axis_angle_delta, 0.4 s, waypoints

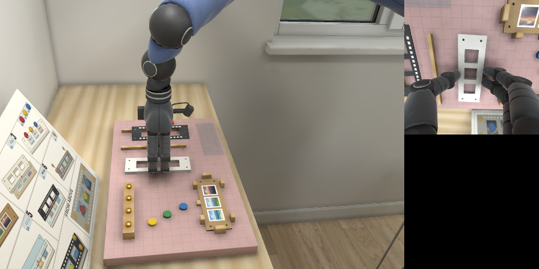R 838 -119 916, 1 0 -100, -21 98 0, 47, tips 0 -35 177, 15 34 178, -15 34 178. Camera 691 642 1502, 4 -84 -55, -99 -9 6

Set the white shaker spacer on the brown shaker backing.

position: 0.0 0.0 0.0; gripper: 2.9; thumb: 0.0 0.9 0.0; index: 0.0 -0.9 0.0; middle: 0.0 -0.9 0.0
